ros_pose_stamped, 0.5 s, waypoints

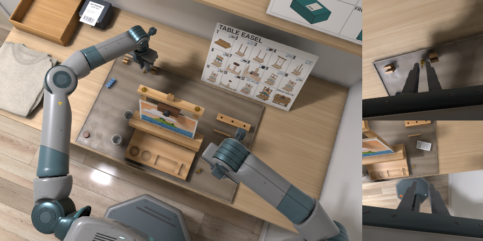R 424 -180 366, 0 0 -100, -20 -98 0, 34. L 759 297 57, 0 0 -100, -4 -100 0, 19. Camera 235 -135 1455, 25 12 -96, 43 -90 0
right_pose: {position: {x: 0.4239, y: -0.1802, z: 0.3661}, orientation: {x: -0.995, y: 0.099, z: 0.001, w: 0.000}}
right_gripper: {position: 0.0342}
left_pose: {position: {x: 0.7591, y: 0.2968, z: 0.0565}, orientation: {x: 1.000, y: -0.019, z: -0.002, w: 0.001}}
left_gripper: {position: 0.0186}

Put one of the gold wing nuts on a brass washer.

right_pose: {position: {x: 0.4240, y: -0.1801, z: 0.3660}, orientation: {x: -0.995, y: 0.099, z: 0.001, w: 0.000}}
left_pose: {position: {x: 0.7591, y: 0.2970, z: 0.0250}, orientation: {x: 1.000, y: -0.019, z: -0.002, w: 0.001}}
